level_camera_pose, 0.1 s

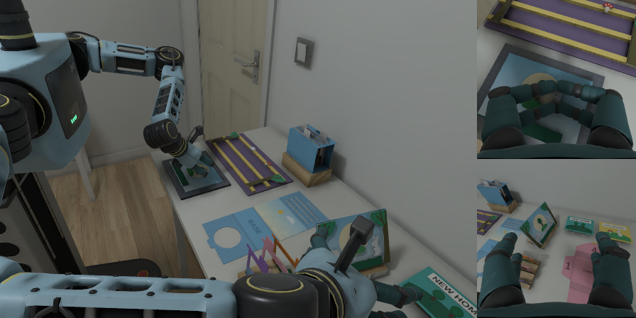R 171 342 240, 63 51 59, 68 0 -73, 112, tips 19 -66 131, 19 66 131, -19 66 131, -19 -66 131. L -99 539 755, 42 79 45, 73 0 -69, 0, tips 19 7 108, 19 -7 108, -19 -9 109, -19 10 110. Base. Camera 565, 1 56 83, 100 -3 0
R543586310563551559568500427112t500500500i500500500m500500500r500500500 L475635439542579545573500431000t500500500i500500500m500500500r500500500 B500500500

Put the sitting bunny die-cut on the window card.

R543585310 L471637432542579544572500431000i500501500m500502498r500497498
